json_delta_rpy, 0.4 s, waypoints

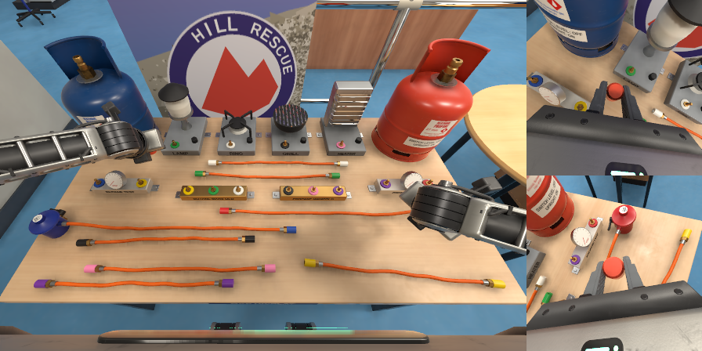R 340 -387 867, 35 -56 -75, -85 -53 0, 32. L 540 326 869, 62 22 -75, 34 -94 0, 26. Base. Head 0 54. Camera 113 0 1324, 58 0 -81, 0 -100 0

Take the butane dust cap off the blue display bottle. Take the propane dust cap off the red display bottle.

{"right": {"position": {"x": -23.8, "y": 8.3, "z": -63.7}, "rotation": {"roll": 0.0, "pitch": 0.0, "yaw": -2.4}, "grip": 0.01}, "left": {"position": {"x": -9.5, "y": -11.6, "z": -65.0}, "grip": 0.00}, "base": {"forward": 0.1, "left": -0.1, "turn_left": 0.0}}
